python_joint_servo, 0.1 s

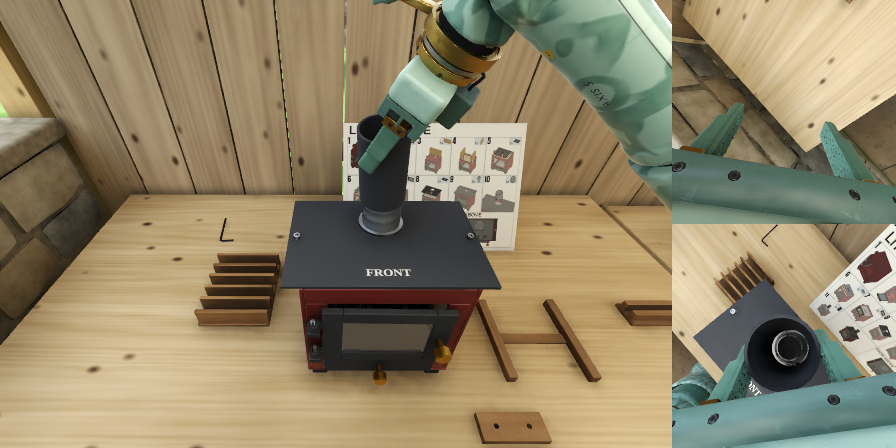R joints 97 24 -53 101 120 -123 -130, 539 -57 381, 38 34 -86, 85 -49 18, 65. L joints 63 86 -33 129 119 -121 17, 425 426 291, 37 19 -91, -80 -43 -42, 85. Torso joints 273. Base. Head 0 40. Camera 178 0 558, 76 0 -64, 0 -100 0
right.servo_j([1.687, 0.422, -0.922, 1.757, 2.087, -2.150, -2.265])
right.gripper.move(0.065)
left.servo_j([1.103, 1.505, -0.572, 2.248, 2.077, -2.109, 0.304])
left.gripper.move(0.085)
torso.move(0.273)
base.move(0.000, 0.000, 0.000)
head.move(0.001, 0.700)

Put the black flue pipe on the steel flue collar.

right.servo_j([1.677, 0.422, -0.911, 1.729, 2.083, -2.149, -2.294])
right.gripper.move(0.054)
head.move(0.000, 0.702)
